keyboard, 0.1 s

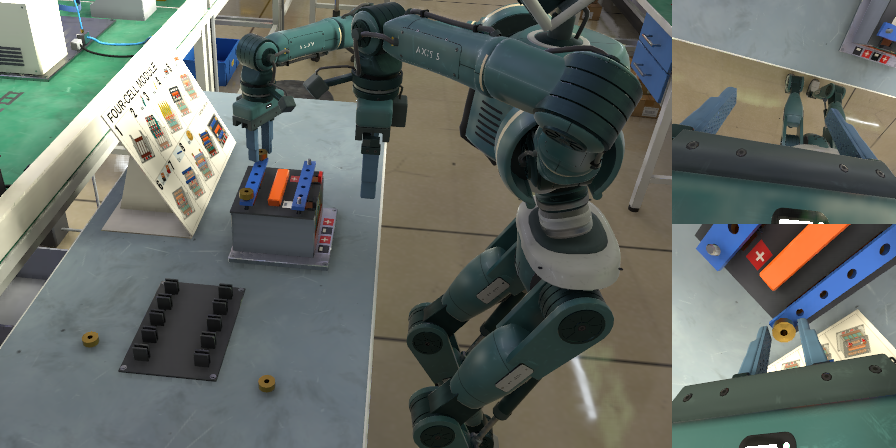R -128 669 1228, 1 100 -1, -52 -1 -85, 34. L 69 494 865, 0 100 0, 7 0 100, 110. Base. Camera 824, 2 57 82, 100 -4 0

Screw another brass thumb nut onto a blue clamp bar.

R> q12
